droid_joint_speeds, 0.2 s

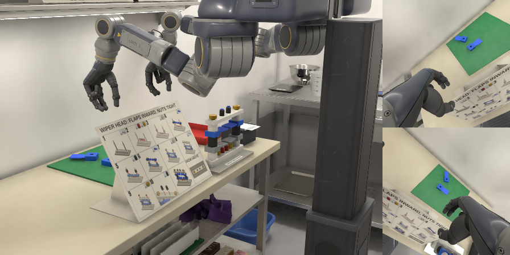R joints 38 83 -73 71 69 -89 27, 582 -233 1196, -35 -1 -94, 93 3 -35, 39, tips 15 20 124, 24 74 125, 6 74 125, -10 40 66, -22 39 60. L joints -44 74 53 60 -55 -94 -3, 588 21 1191, -35 -1 -94, -94 -2 35, 40, tips 15 -20 124, 24 -74 125, 7 -74 125, -10 -40 66, -21 -39 60. Torso joints 783. Base. Camera -368 998 1509, 54 -80 -28, -83 -56 0

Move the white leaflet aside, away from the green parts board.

[-0.25, -0.09, -0.06, -0.33, -0.07, 0.09, -0.04, 0.58, 0.000, 0.000, 0.000, 0.000, 0.000, 0.000, 0.000, 0.000, 0.000, 0.000, 0.000, 0.000, 0.000, 0.000, 0.000, 0.03, -0.06, 0.04, -0.14, 0.03, 0.02, 0.09, 0.58, 0.000, 0.000, 0.000, 0.000, 0.000, 0.000, 0.000, 0.000, 0.000, 0.000, 0.000, 0.000, 0.000, 0.000, 0.000, 0.000, 0.000, 0.000, 0.00]
